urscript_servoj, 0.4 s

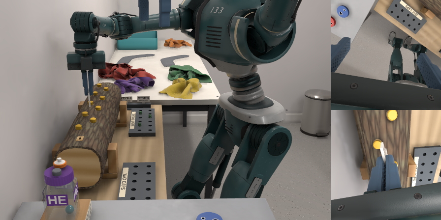R joints 83 7 -75 70 -101 100 -20, 519 0 229, 0 0 -100, -99 15 0, 3. L joints 151 52 -126 87 -57 108 -148, 416 347 482, 0 0 -100, 6 -100 0, 110. Torso joints 422. Base. Camera 668 1144 571, -31 -89 -34, -94 33 0
servoj([1.4548, 0.1265, -1.3156, 1.2227, -1.7637, 1.7532, -0.3544]) # right
rq_move(248) # right
servoj([2.6360, 0.9145, -2.1998, 1.5149, -0.9989, 1.8772, -2.5891]) # left
rq_move(0) # left
set_torso([0.422])
set_base([0.000, 0.000, 0.0000])

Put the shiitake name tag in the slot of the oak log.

servoj([1.4795, -0.0330, -1.3251, 1.0106, -1.7869, 1.7237, -0.2504]) # right
rq_move(255) # right
